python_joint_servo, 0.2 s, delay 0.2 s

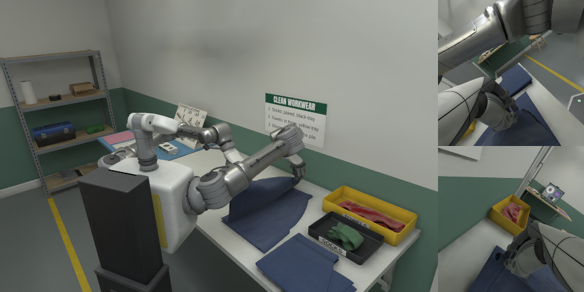R joints 94 51 -105 54 -92 99 -45, 705 -400 105, 5 -2 -100, -44 -90 0, 0, tips 18 45 133, 25 61 135, 6 61 135, -12 57 132. L joints 95 22 -62 119 100 -60 1, 349 -205 224, 0 0 -100, 46 89 0, 0, tips 18 -46 133, 26 -60 135, 6 -59 135, -11 -55 131. Torso joints 631. Base. Camera -649 -637 851, 83 41 -38, 42 -90 -6
right.servo_j([1.638, 0.885, -1.839, 0.949, -1.599, 1.734, -0.788])
right.gripper.move(0.000)
right.move_thumb(0.018, 0.045, 0.133)
right.move_index(0.025, 0.061, 0.135)
right.move_middle(0.006, 0.061, 0.135)
right.move_ring(-0.012, 0.057, 0.132)
left.servo_j([1.650, 0.377, -1.084, 2.083, 1.742, -1.043, 0.010])
left.gripper.move(0.000)
left.move_thumb(0.018, -0.046, 0.133)
left.move_index(0.026, -0.060, 0.135)
left.move_middle(0.006, -0.059, 0.135)
left.move_ring(-0.011, -0.055, 0.131)
torso.move(0.631)
base.move(0.000, 0.000, 0.000)

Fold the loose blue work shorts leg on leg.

right.servo_j([1.636, 0.889, -1.839, 0.953, -1.599, 1.731, -0.787])
right.move_thumb(0.019, 0.057, 0.129)
right.move_index(0.023, 0.051, 0.131)
right.move_middle(0.006, 0.056, 0.133)
right.move_ring(-0.012, 0.056, 0.131)
left.servo_j([1.652, 0.358, -1.095, 2.078, 1.724, -1.035, 0.023])
left.move_thumb(0.019, -0.058, 0.128)
left.move_index(0.024, -0.051, 0.131)
left.move_middle(0.007, -0.057, 0.133)
base.move(0.000, 0.000, -0.001)
